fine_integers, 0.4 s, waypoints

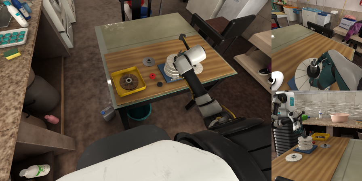R 505 -462 150, 47 18 -87, 35 -94 0, 32, tips 15 14 124, 15 77 126, 7 45 63, -10 43 56, -22 42 51. Base. Camera 70 -26 670, 48 -16 -86, -31 -95 1
50485,-46201,14962,-28995,-5294,-7744,3196,1470,1387,12419,1458,7684,12560,652,4483,6307,-984,4304,5556,-2206,4198,5058,0,0,0

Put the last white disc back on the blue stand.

47040,-50736,16243,-29000,-5279,-7767,5307,1480,70,12448,1463,9287,12551,652,4305,7247,-978,4058,6276,-2106,3954,5717,3,3,-3
